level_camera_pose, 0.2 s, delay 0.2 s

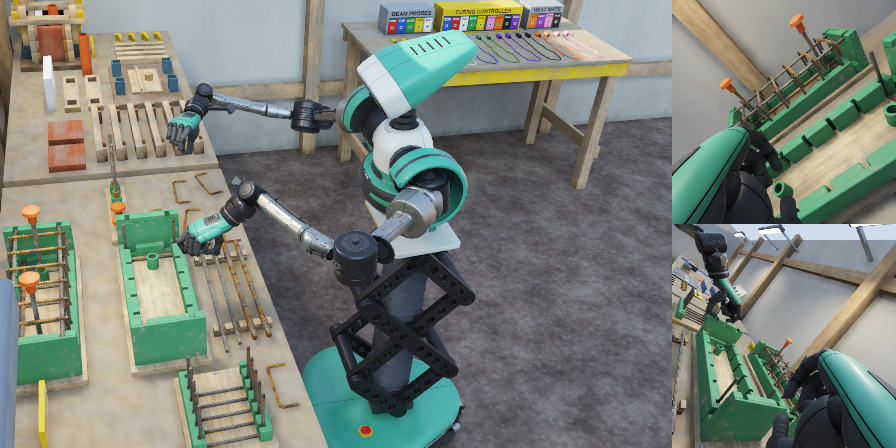R -362 1044 1888, -12 82 -56, -17 -57 -80, 9, tips 18 30 106, 18 64 108, 6 43 74, -10 40 66, -21 39 60. L -261 1106 1491, -16 99 -4, 94 17 28, 16, tips 17 -25 106, 17 -69 107, 7 -43 74, -10 -40 66, -21 -39 59. Base. Camera 1284, 4 55 83, 100 -7 0
R409761722488582444483443420009t500500500i500500500m500500500r500500500l500500500 L435777623484599496594517528016t500500500i500500500m500500500r500500500l500500500 B500500500

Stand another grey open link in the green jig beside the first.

L447776599483599495594517529016m500499499l500500499
